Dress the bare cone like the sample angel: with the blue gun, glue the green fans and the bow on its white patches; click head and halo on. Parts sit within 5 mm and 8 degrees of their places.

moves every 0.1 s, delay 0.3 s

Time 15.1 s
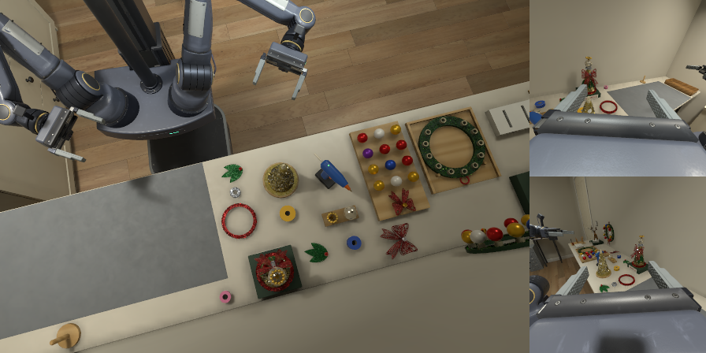C577 R377711328595507469469494405110e293685415 L502712366464507407407491535110e453683445

hold
R500498500 L499497500
R500492500e500492500 L499491500e500492500
R499483500e500483500 L500483500e501483500
R499476500e500477500 L500477500e500477500
R499473500e500478501 L499473499e499477500
R500473500e500478501 L499473499e498477500
R500475500e500478500 L500475500e499477500
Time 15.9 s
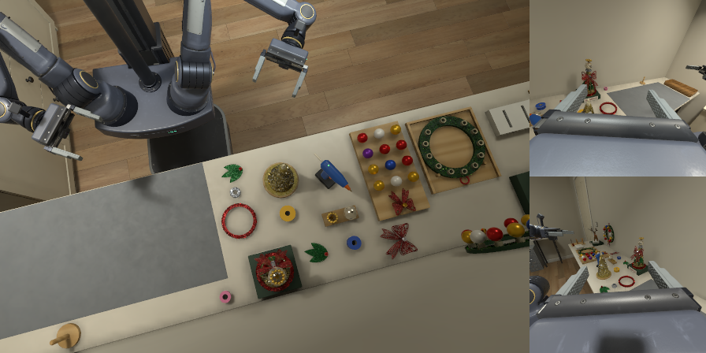C577 R377706328595507469469494405110e293682415 L502707366464507407407491535110e453679445

R500478500e500478500 L500478500e500478500
R499479499e500479500 L500479500e500479500
R499480499e500479500 L499480500e500479500
R499482500e500478499 L499482500e501479500
R500488500e500480498 L500487500e502481500
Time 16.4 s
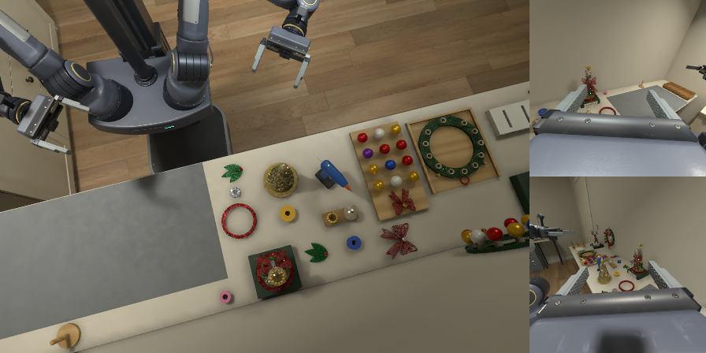C577 R377693328595507469470494405110e293670416 L502694366464507407407491535110e453667445

L500495500
hold
hold
R499499500
hold
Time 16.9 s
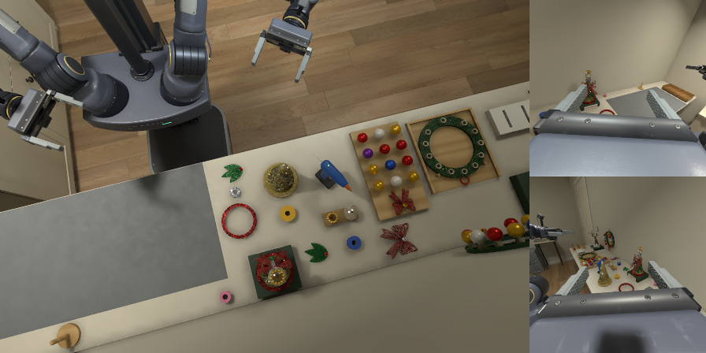C577 R377686328595507469469494405110e293661415 L502688366464507407407491535110e454658445

B500501500
B500505500
B500511501
B500518501
B500525502
B500532502
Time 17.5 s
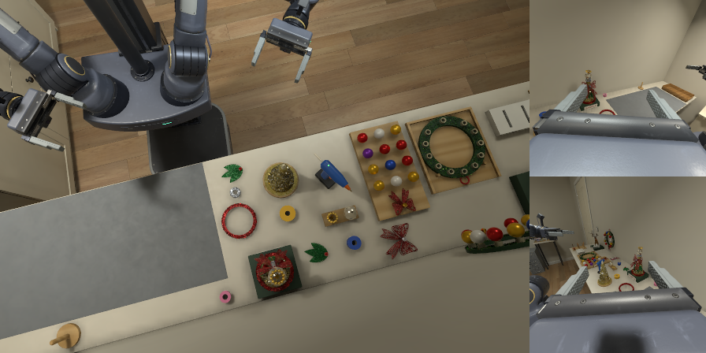C577 R377686328595507469470494405110e293661415 L502688366464507407407491535110e454658445

B500537503
B501542503
B501548503
B500554503
B500559504
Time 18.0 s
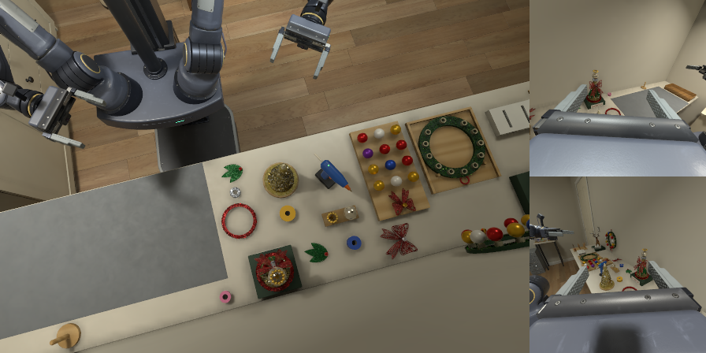C577 R392686330595507470470494405110e307661417 L516688369465507407407491534110e468658448

B500562504
B501567504
B500568504
B500572505
B500574505
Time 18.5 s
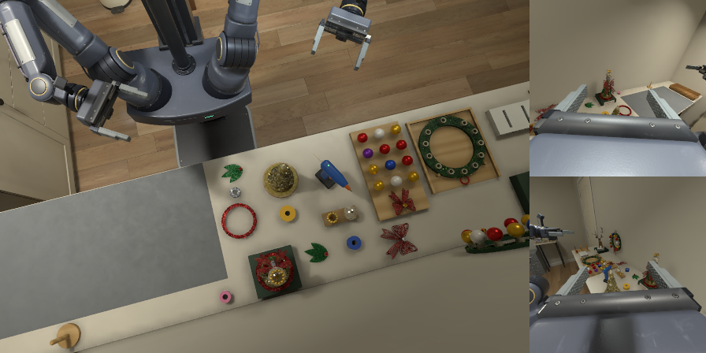C577 R421686335595507471471494404110e335661421 L545688375466507406406491533110e495658454

B501575505
B500577505
B500577505
B500577505
B501574505
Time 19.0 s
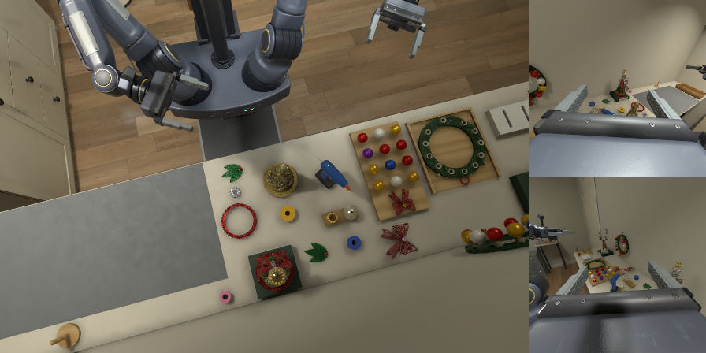C577 R459686341596507473473494404110e372661426 L583688384468507406406491532110e532658461

B500572505
B500571505
B500568505
B501566505
B500561504
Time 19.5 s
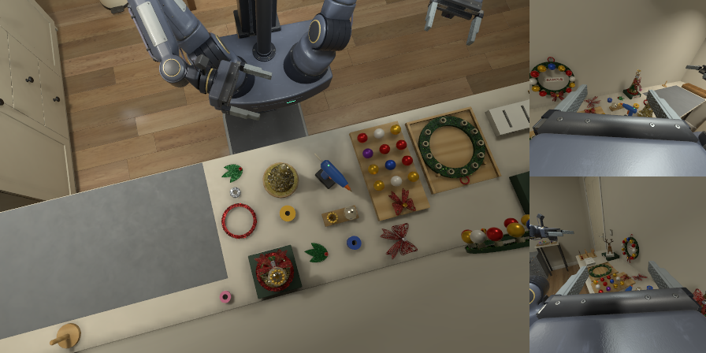C577 R500686349596507474475494403110e411661432 L622688394469507405405491530110e570658471

B500557503
B500552503
B501547503
B500541503
B500535503
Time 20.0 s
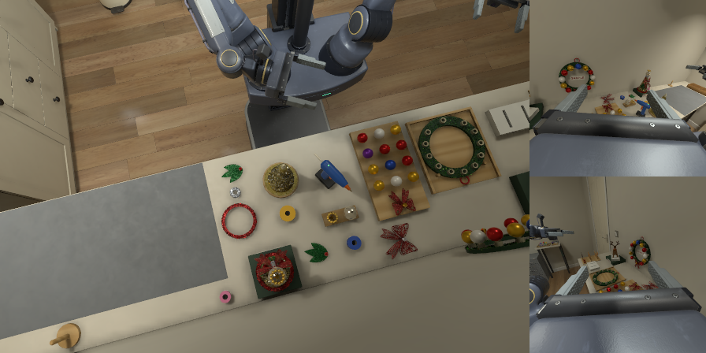C577 R534686356597507476476494403110e443661438 L656688403471507405405491528110e601658479

B500529502
B501522501
B500515501
B500509501
hold
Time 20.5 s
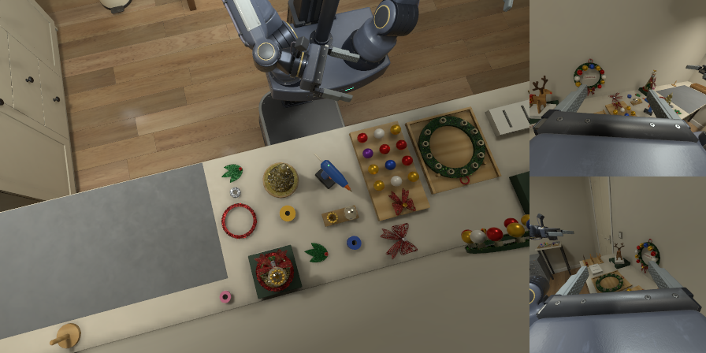C577 R555686361597507477477494403110e463661441 L676688409472507404404491527110e621658484

hold
hold
hold
hold
R492505492502503501460 L493504493502503499460
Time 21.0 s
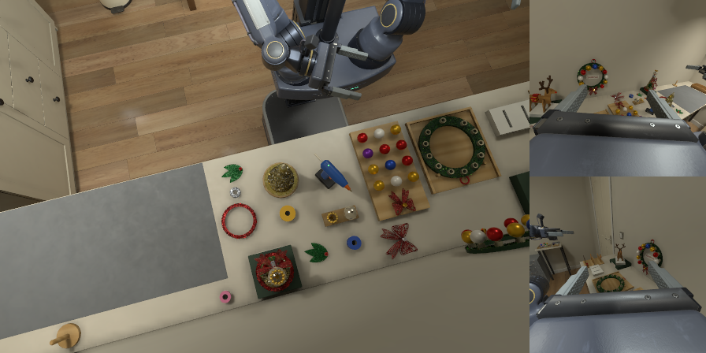C577 R559686362597507477477494403110e468661442 L680688410472507404404491527110e625658485

R483511483504507502460 L484510485505506498460
R472518473506511502460 L474516475508510497460
R465523467507514503500 L467520470510512497500
R462526463508516504460 L464523467511513496460
R461527463509517505460 L463524467511513496466
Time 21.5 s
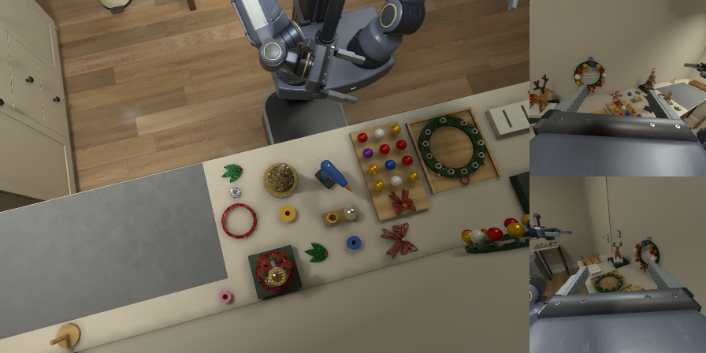C577 R556688359596509473473496404110e468661443 L677690408468510406405491531110e625658484

R460529463510517505460 L462525467510513496500
R459530464510517505460 L462525468509513496500
R459531465509517505460 L462526469509512496500
R460531466509517505468 L463526471508510496500
R460533468509517505500 L462526471508509496500
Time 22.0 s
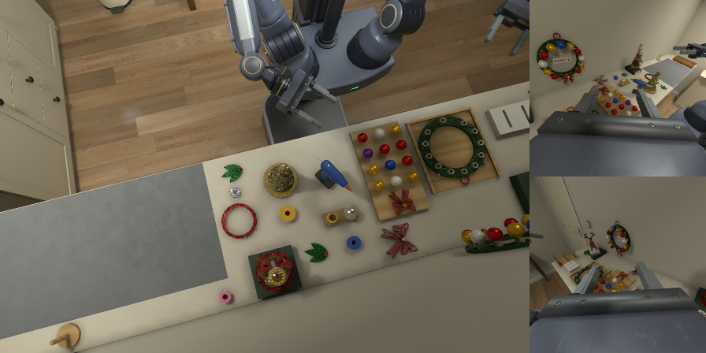C577 R536702341584521450448507415070e474657440 L659702391449529419414490550063e628655477

R459535468510517505500 L461527471507509496500
R460536470510517505500 L462527472506508496500
R461537471509517505500 L462527473505508496500
R462537473509517505500 L462527474505507496500
R461538474510517505500 L462528475504506496500
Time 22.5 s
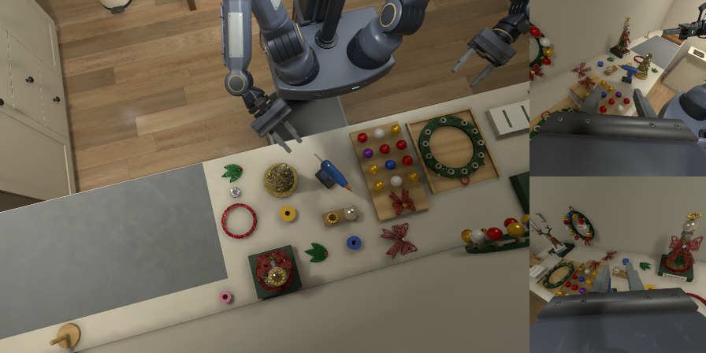C577 R515719323564537433424515436030e479652426 L639716375438544435424487564058e633652467

R462539476510516505500 L463528476503504496500
R462540477509516505500 L463529476502504496500
R463541478509516506500 L462529477501503497500
R463541480510516506500 L462529478501503497500
R463542482510516506500 L462530478500502497500
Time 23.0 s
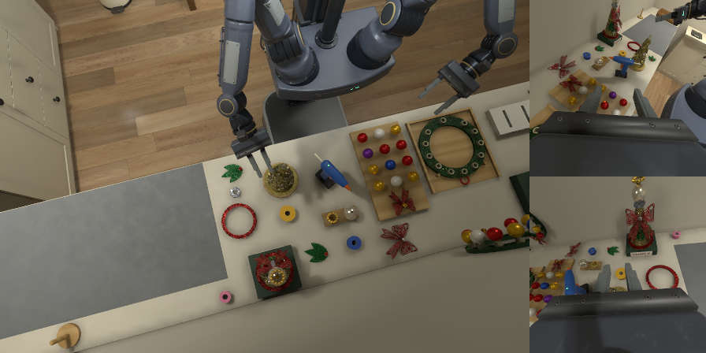C577 R495739309538555425408516465026e484651405 L619731361434554447431487572058e637650450

R464543482510516506500e512519452 L461531479500501497500
R465544484510516505500e513522452 L462530480499500497500e489507454
R466544485509516505500 L462530480498500496500e486509452
R468541487509515505500 L462530480498500496500e485513452
R472537489508513505500 L461531480498500497500e483516452
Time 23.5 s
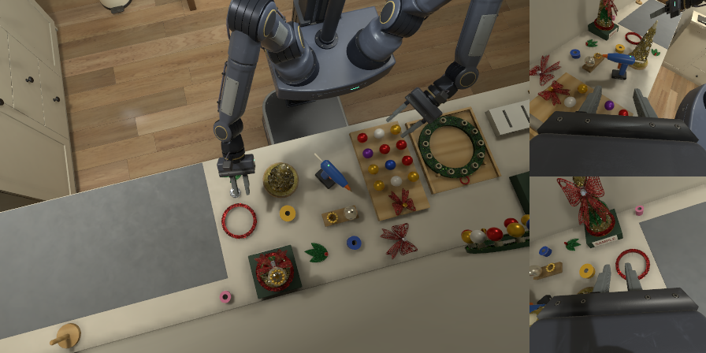C577 R475762298511570430401510495026e489657381 L598747349435558452435489575058e636651426

R480526492506509504500 L463530480498500497500e478519454
R488516496503506503500 L463529480497500497500e472519456
R494507499 L465528481497500497500e467520461
L469525484498499498500e467519468
R500498501500500500500 L478517488498499499500
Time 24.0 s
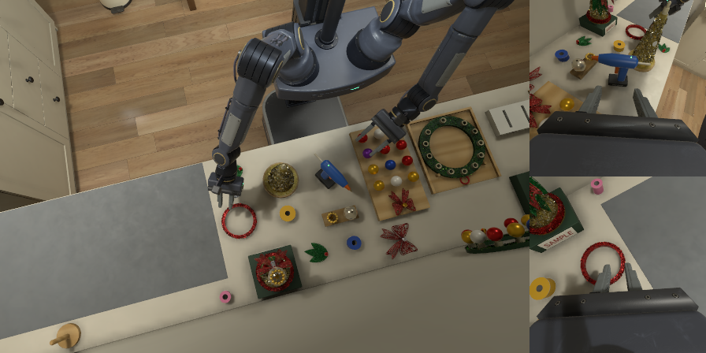C577 R460782291490580441402501519026e493670361 L578764338438561451435495576058e627658401

L487510493499500499500
L495504496
hold
hold
R501499501
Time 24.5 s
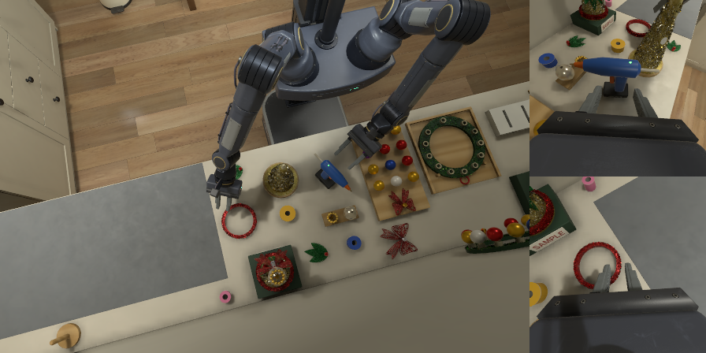C577 R458784290487581443402500522026e493672359 L563775331441562449435500576058e613666387

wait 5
R501498502 L501499503
hold
R501498502 L501499502
hold
hold
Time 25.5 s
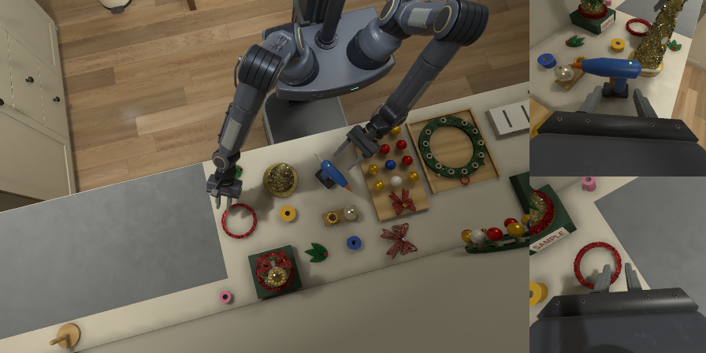C577 R458784290487581443402500522026e493672359 L563776330441562449435500576058e612667387

R500509498 L494506496499499500500
R499519494 L487513490
R498527491 L482518486500499500500
R498527490 L481518485500498500500
R498525492 L483517487
R499521492500500500500 L485515488
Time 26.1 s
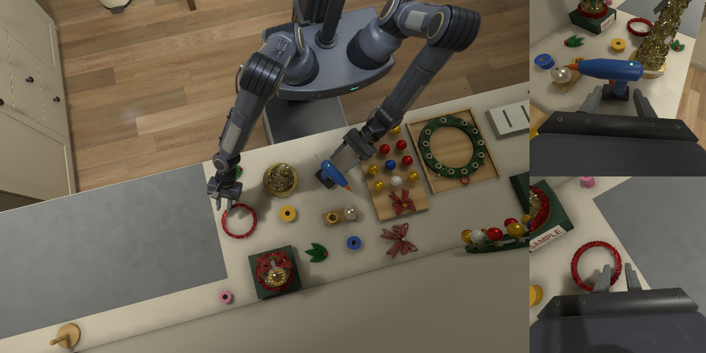C577 R458790289487581443402500522026e494675356 L560779327441562448434500575058e609669384

R500517493 L488513490
R500513495 L491510492
R500507498 L495505496
hold
hold
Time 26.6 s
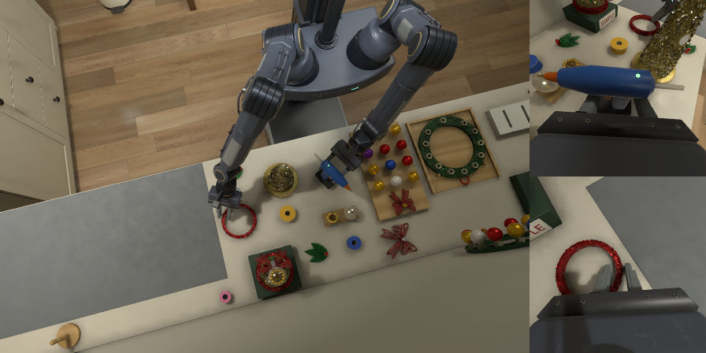C577 R457802284487581443402500522026e495687348 L551788321442562447433500574058e600677377

R501498502500500500497 L501499502500500500497
hold
hold
hold
R500499501500500500497 L501499501500500501497
hold
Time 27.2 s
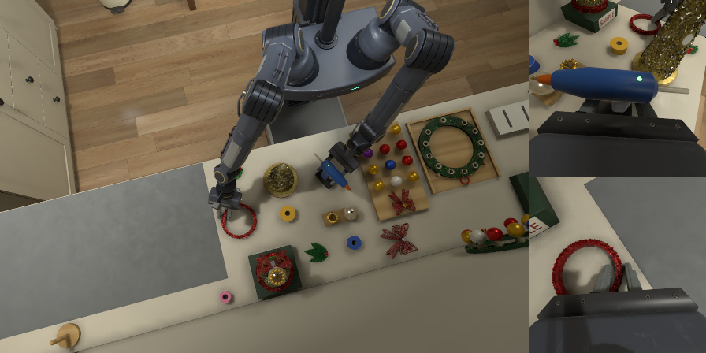C577 R457803283487581443402500522024e494689347 L550789320442562447433500574058e599679376

R501499501500500500497 L501499501500500500497
hold
R501499501500500500497 L501499501499500500497
hold
R500499501499500500497 L500500501500500500497
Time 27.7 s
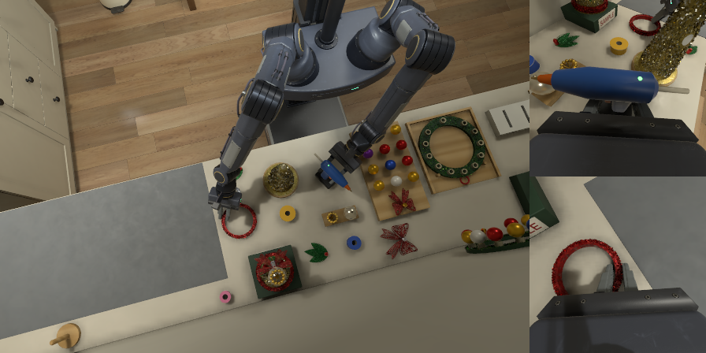C577 R457803283487581443402500522017e494689347 L551789320442562447433500574049e599679376

hold
R501499501500500501497 L500499501500500500497
hold
R501499501500500500500
hold
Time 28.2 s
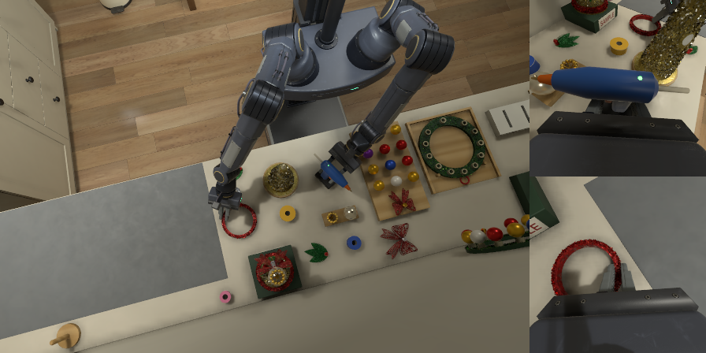C577 R457803283487581443402500522011e494689346 L551789320442562447433500574042e599679376

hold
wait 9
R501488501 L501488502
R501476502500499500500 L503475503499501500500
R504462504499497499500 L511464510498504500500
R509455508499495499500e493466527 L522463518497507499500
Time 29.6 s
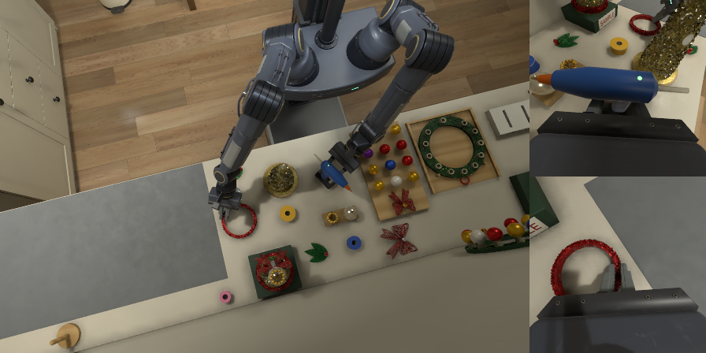C577 R457803283487581443402500522010e495689346 L550789320442562447433500574042e599679376

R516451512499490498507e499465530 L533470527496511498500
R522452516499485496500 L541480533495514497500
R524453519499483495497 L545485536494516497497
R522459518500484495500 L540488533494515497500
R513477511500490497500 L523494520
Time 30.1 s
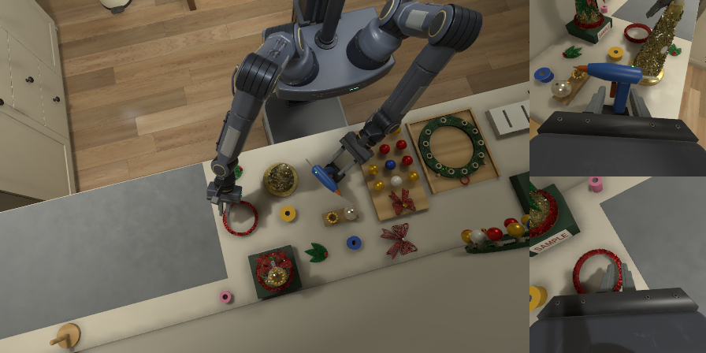C577 R460784285493580441401502514008e492674358 L558773326438561450440504580040e612668386

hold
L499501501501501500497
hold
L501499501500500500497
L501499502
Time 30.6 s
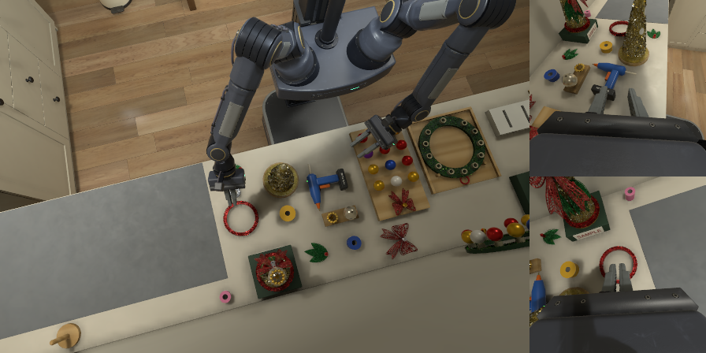C577 R468769292510580441401508493000e492664370 L574769338432560458456512589037e626663394

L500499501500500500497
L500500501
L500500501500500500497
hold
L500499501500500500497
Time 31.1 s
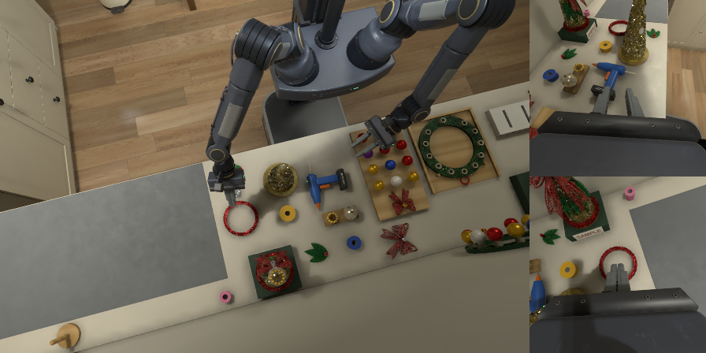C577 R468769292510580441401508493000e492664370 L573769338432560458456512589028e626663394

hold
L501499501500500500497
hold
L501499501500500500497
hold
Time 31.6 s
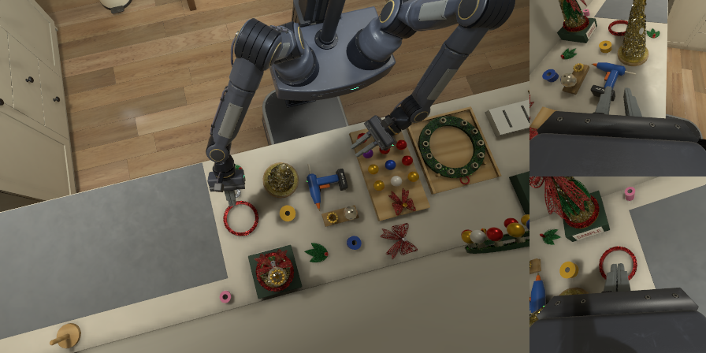C577 R468769292510580441401508493000e492664370 L573769338432560459456512589022e626663394

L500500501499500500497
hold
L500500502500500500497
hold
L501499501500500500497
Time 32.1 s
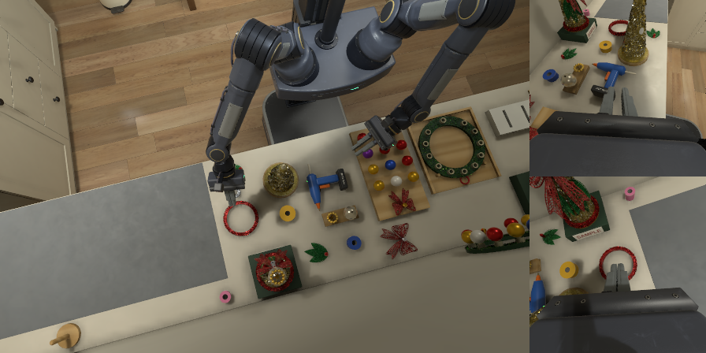C577 R468769292510580441401508493000e492664370 L573769338432560458456512589013e626663394

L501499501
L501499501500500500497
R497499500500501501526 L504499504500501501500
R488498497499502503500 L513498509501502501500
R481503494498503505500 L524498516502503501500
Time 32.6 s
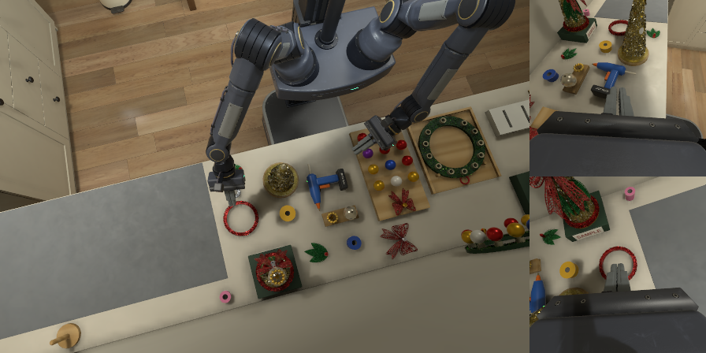C577 R468769292510580441401508493000e492664370 L573769338432560458456512589005e626663394

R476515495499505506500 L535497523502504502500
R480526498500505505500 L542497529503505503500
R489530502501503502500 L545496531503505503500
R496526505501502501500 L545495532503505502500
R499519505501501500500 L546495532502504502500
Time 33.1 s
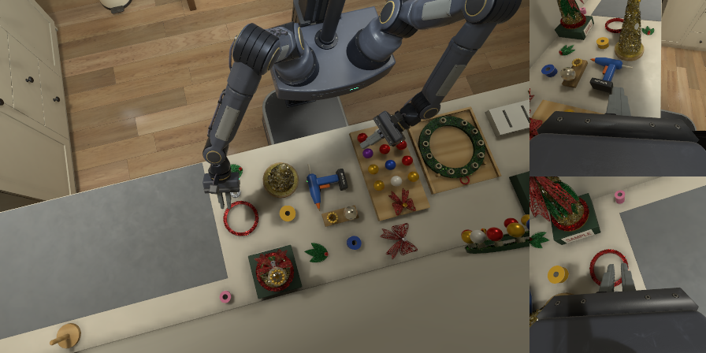C577 R461772289503580439400502498019e490666367 L582768343429560462460509591000e631662398

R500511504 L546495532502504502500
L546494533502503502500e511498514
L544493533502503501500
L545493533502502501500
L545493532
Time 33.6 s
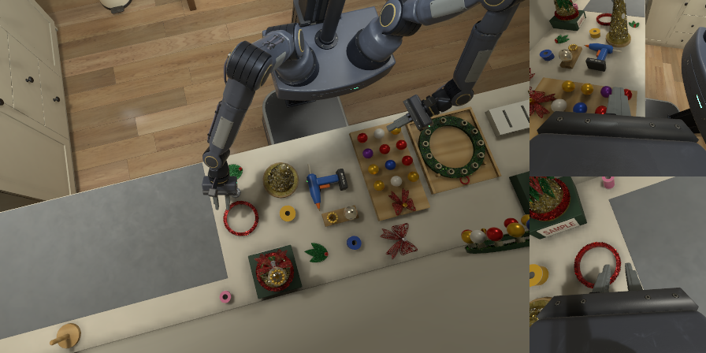C577 R458784290500581441400500501026e486673361 L606766359424558471466504594000e641660408

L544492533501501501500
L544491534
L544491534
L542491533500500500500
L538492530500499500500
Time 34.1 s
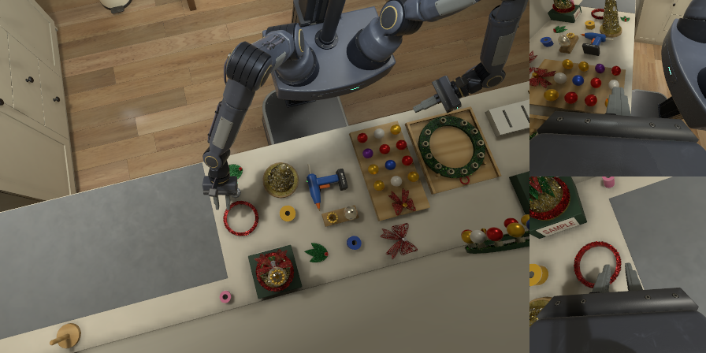C577 R458784291500581441400500501026e486673361 L629762376423558474469501595000e646659416

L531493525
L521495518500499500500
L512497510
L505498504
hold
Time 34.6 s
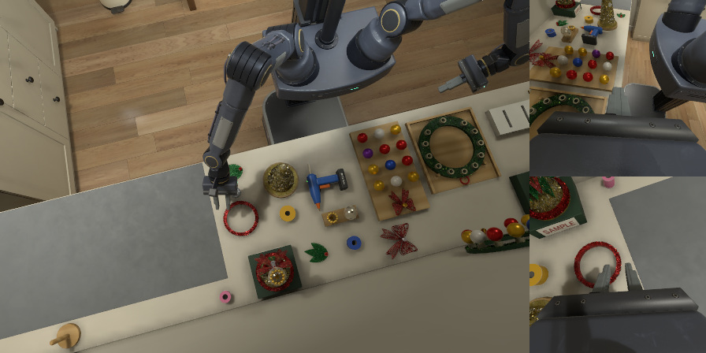C577 R458784291499581441400500501026e486673361 L650758392423558474468500595000e652660421

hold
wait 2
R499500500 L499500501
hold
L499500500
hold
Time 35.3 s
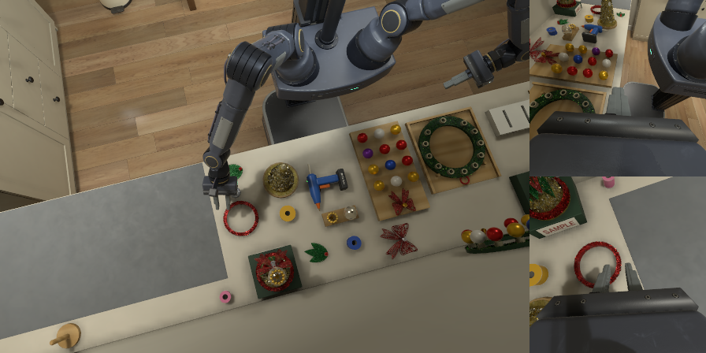C577 R458784291499581441400500501026e486673361 L653757394423558473467500595000e652661421

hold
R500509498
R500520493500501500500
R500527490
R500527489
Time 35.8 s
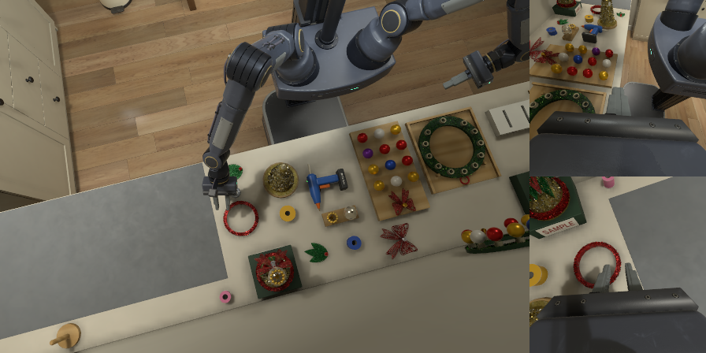C577 R458784290499581441400500501026e486673361 L653757394423558473467500595000e652661421

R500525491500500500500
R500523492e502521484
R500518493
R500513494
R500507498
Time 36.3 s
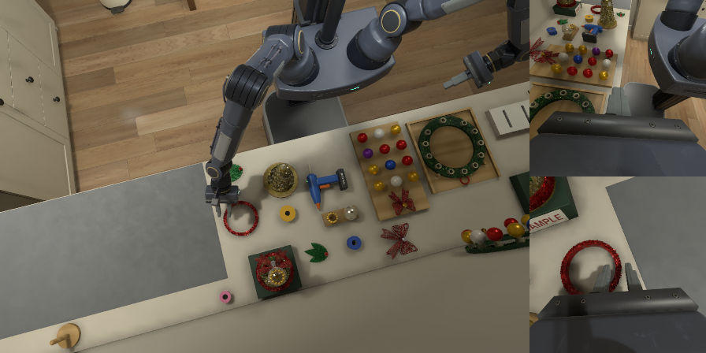C577 R458798285499581441400500502026e484683353 L653757394423558473467500595000e652661421

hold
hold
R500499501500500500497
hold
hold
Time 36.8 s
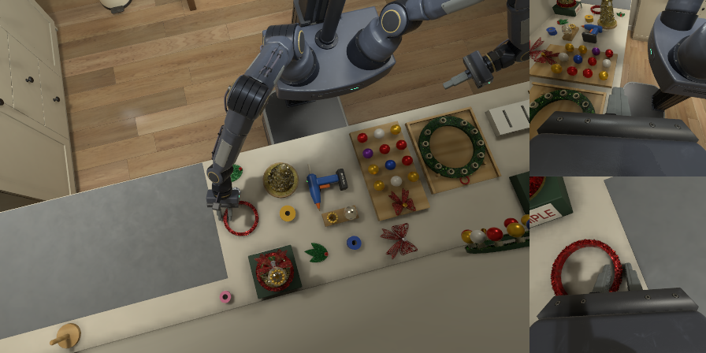C577 R458803283499581441400500502026e485689349 L653757394423558473467500595000e653661421

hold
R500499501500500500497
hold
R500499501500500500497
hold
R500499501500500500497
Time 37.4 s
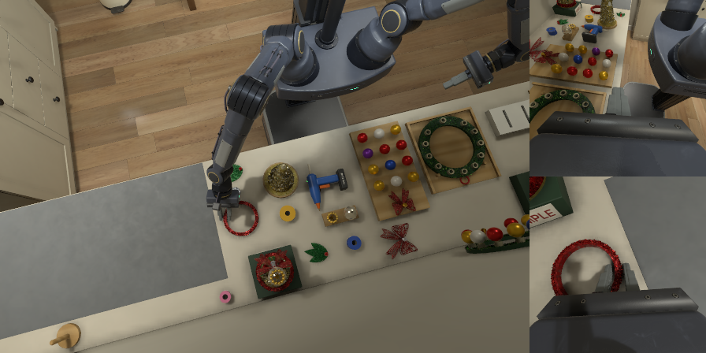C577 R458803283499581441400500502020e485689349 L653757394423558473467500595000e653661421

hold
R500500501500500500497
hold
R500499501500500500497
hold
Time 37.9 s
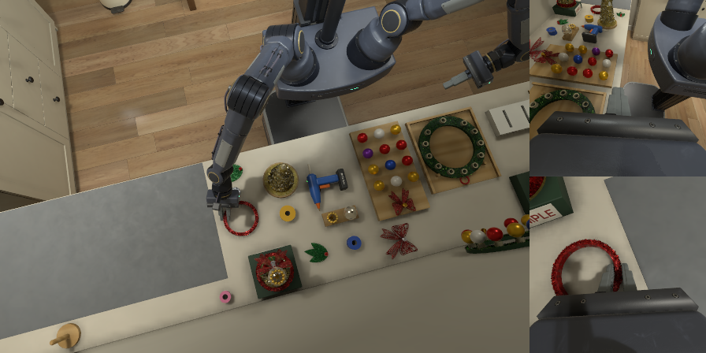C577 R458803283499581441400500502014e485689349 L653757394423558473467500595000e653661421

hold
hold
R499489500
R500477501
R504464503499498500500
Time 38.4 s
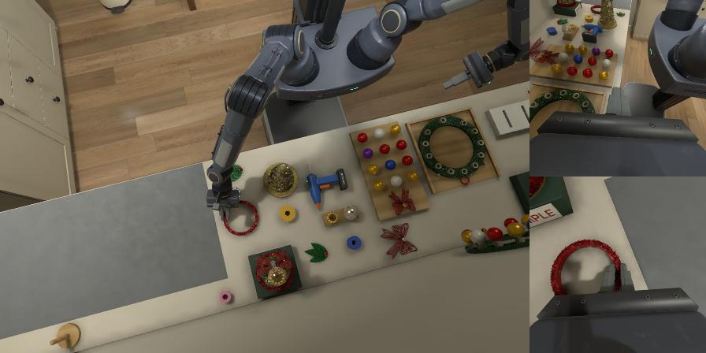C577 R458803283499581441400500502009e485689349 L653757394423558473467500595000e653661421

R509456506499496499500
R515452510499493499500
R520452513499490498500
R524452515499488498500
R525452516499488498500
